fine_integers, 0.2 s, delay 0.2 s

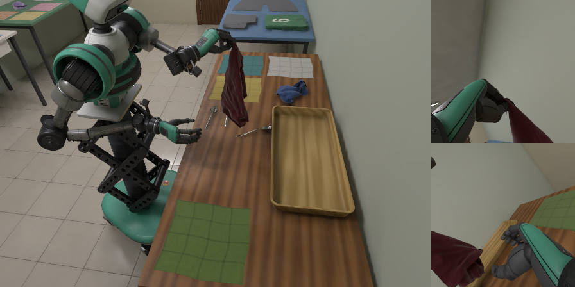R 389 -155 981, 85 52 -11, 52 -85 0, 60, tips 15 10 125, 21 84 125, 4 84 125, -13 84 122, -27 87 110. L 519 -22 1254, 70 58 -41, -33 -25 -91, 0, tips 18 -51 120, 16 -61 126, 4 -48 123, -13 -49 122, -27 -51 110. Base. Camera 626 -1031 1680, -13 74 -66, 99 15 -3
38895,-15509,98079,-20248,-5735,-18152,5960,1454,962,12469,2103,8406,12544,362,8438,12520,-1291,8421,12159,-2741,8698,10954,51876,-2217,125365,-18359,8823,-5436,0,1784,-5082,12041,1585,-6075,12649,449,-4849,12284,-1262,-4895,12160,-2708,-5137,10956,0,0,0

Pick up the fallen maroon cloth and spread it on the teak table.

39255,-11395,97942,-20353,-5224,-18667,5994,1458,1003,12467,2100,8425,12544,364,8456,12523,-1285,8363,12162,-2723,8646,10955,52726,-844,125310,-18802,6564,-4159,49,1892,-7028,10908,1925,-3801,11709,438,-4526,12104,-1262,-4890,12161,-2703,-5134,10956,-3,0,0
